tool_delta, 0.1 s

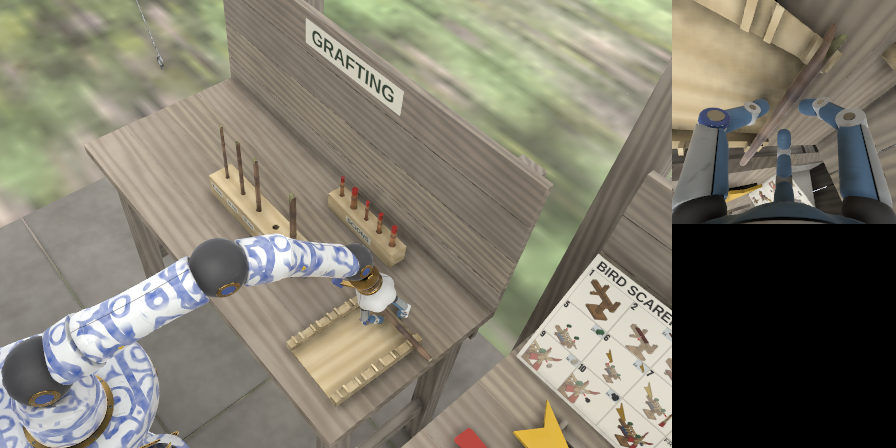R 176 1268 769, 37 92 12, 73 -37 57, 40, tips 0 -28 147, 24 14 146, -24 14 146. Base. Camera 2067, 3 78 63, 100 -4 0

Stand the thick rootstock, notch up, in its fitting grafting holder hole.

R500500500500500500492t500505500i496498500m503498500
